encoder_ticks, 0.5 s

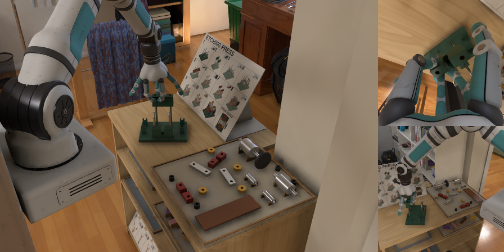R joints -34 50 84 -4 43 167, 582 342 138, 6 -1 -100, -64 -77 -3, 18, tips 0 -19 146, 89 -29 145, 10 13 145, -9 13 145, -100 -32 140. Torso joints 742. Base. Camera -127 -704 842, 53 64 -55, 77 -64 -1
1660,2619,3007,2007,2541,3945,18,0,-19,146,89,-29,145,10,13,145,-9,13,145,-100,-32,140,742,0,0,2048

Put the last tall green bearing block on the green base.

1660,2637,3002,2006,2526,3946,3,0,6,130,90,-30,145,14,-6,137,-15,-6,137,-100,-32,140,742,0,0,2048
